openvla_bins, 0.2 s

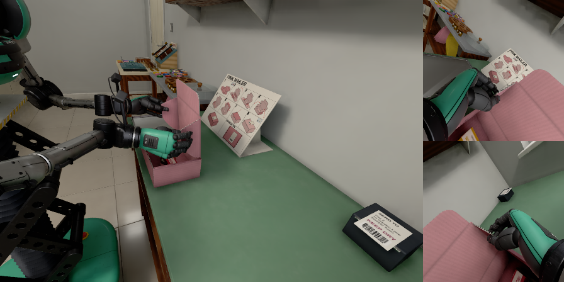R -76 -19 594, 59 -12 80, 78 36 -52, 0, tips 16 39 124, 22 54 126, 4 53 124, -12 51 121, -27 49 109. L -182 -131 778, 94 28 18, 2 50 -87, 0, tips 16 -37 124, 20 -51 124, 3 -50 124, -13 -50 120, -27 -49 110. Base. Camera 457, 9 -87 -49

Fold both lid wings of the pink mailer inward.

114 134 132 133 144 130 0 128 128 128 128 128 128 128 128 128 128 128 128 128 128 128 119 141 122 128 121 113 0 128 128 128 128 128 128 128 128 128 128 128 128 128 128 128 128 128 128
